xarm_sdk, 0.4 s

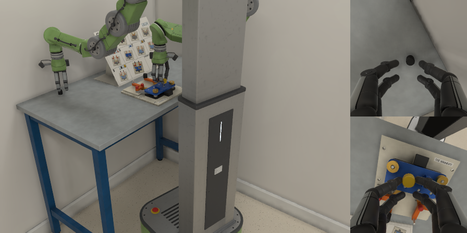R 282 -33 73, 0 0 -100, -52 85 1, 24, tips 18 -19 147, 18 21 147, -18 16 145, -18 -15 146. L 579 356 43, 0 -1 -100, 92 -38 0, 41, tips 19 29 147, 18 -28 146, -18 -28 146, -18 28 146. Base. Camera -1074 956 776, 69 -55 -48, -62 -78 -1
right.set_servo_cartesian([282.2, -32.8, 72.5, 179.7, 0.0, -148.5])
right.set_gripper_position(163)
right.move_thumb(18.5, -19.5, 146.6)
right.move_index(18.4, 20.6, 146.6)
right.move_middle(-18.4, 16.2, 145.4)
right.move_ring(-18.4, -15.4, 145.5)
left.set_servo_cartesian([579.3, 355.7, 42.6, 179.9, 0.5, 67.5])
left.set_gripper_position(277)
left.move_thumb(18.5, 28.7, 146.8)
left.move_index(18.4, -28.4, 146.5)
left.move_middle(-18.4, -28.5, 146.2)
left.move_ring(-18.4, 27.9, 146.4)
base.move(0.0, 0.0, 0.0)

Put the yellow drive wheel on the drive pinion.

right.set_servo_cartesian([281.4, -32.0, 63.3, 179.6, 0.0, -148.4])
right.set_gripper_position(62)
right.move_thumb(18.5, -15.7, 145.5)
right.move_index(18.4, 15.3, 145.3)
right.move_middle(-18.4, 16.4, 145.4)
right.move_ring(-18.4, -15.8, 145.7)
left.set_servo_cartesian([579.5, 355.7, 42.5, 179.9, 0.5, 67.5])
left.set_gripper_position(275)
left.move_thumb(18.5, 28.8, 146.8)
left.move_index(18.4, -27.8, 146.4)
left.move_ring(-18.4, 28.1, 146.4)
base.move(0.2, -0.1, 0.0)
